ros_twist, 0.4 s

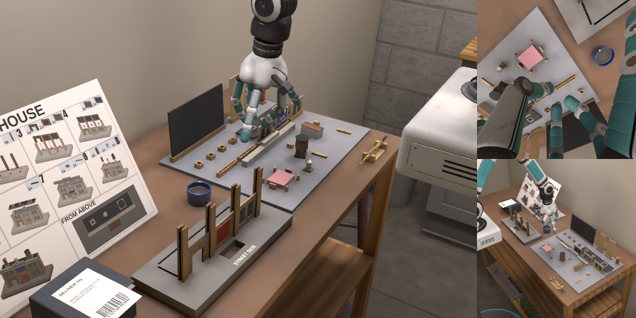R 525 1 171, 9 1 -100, 100 1 9, 24, tips 0 -20 146, 112 -36 129, 12 16 147, -12 16 147, -112 -37 129. Base. Camera -16 952 690, 45 -74 -49, -84 -54 4

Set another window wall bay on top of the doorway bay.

twist: {linear: {x: 0.091, y: -0.212, z: -0.081}, angular: {x: 0.01, y: -0.01, z: 0.00}}
gripper: {position: 0.024}
thumb: {thumb_x: 0.000, thumb_y: 0.000, thumb_z: 0.000}
index: {index_x: 0.000, index_y: 0.000, index_z: 0.000}
middle: {middle_x: 0.000, middle_y: 0.000, middle_z: 0.000}
ring: {ring_x: 0.000, ring_y: 0.000, ring_z: 0.000}
little: {little_x: 0.000, little_y: 0.000, little_z: 0.000}
cmd_vel: {linear: {x: 0.000, y: 0.000}, angular: {z: 0.000}}
